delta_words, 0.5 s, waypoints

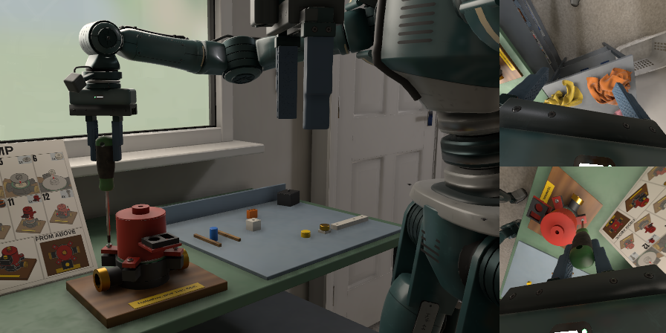R -268 134 909, 0 100 0, -100 0 4, 31. L 47 28 467, 0 100 0, 13 0 -99, 110. Base. Camera 393, 0 17 99, 100 0 0

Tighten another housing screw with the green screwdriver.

R left 5 near 1 ccw 69 close 9 L right 0 B500500500
